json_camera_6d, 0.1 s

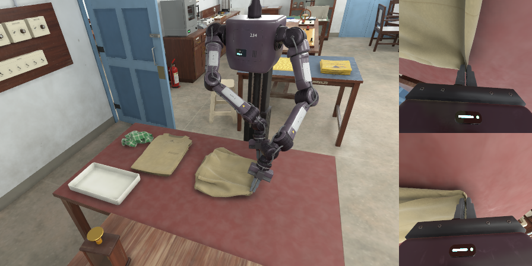R 339 157 1330, 6 99 16, 90 1 -44, 4. L 262 273 1160, -30 91 29, 91 37 -20, 3. Base. Camera 932, -7 -83 -55
{"right": {"position": [0.339, 0.157, 1.330], "rotation": [0.433, -0.170, 0.885, 0.899, 0.013, -0.438], "gripper": 0.004}, "left": {"position": [0.262, 0.273, 1.160], "rotation": [0.286, -0.206, 0.936, 0.909, 0.368, -0.196], "gripper": 0.003}, "base": [0.000, 0.000, 0.000]}

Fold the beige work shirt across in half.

{"right": {"position": [0.340, 0.156, 1.330], "rotation": [0.433, -0.170, 0.885, 0.899, 0.011, -0.438], "gripper": 0.015}, "left": {"position": [0.262, 0.274, 1.160], "rotation": [0.286, -0.203, 0.937, 0.908, 0.368, -0.198], "gripper": 0.015}, "base": [0.000, 0.000, 0.000]}
